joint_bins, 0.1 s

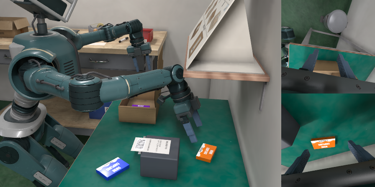R joints 99 52 -100 89 -106 75 -119, 588 -338 73, 39 -16 -91, 38 93 -1, 102. L joints 90 50 -73 115 87 -98 -37, 443 188 126, 21 -4 -98, 96 -20 22, 50. Torso joints 267. Base. Camera 360 -1165 568, 5 92 -39, 100 -5 -1

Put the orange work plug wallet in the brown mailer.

124 117 130 97 145 135 115 237 128 128 128 128 128 128 128 116 128 128 128 128
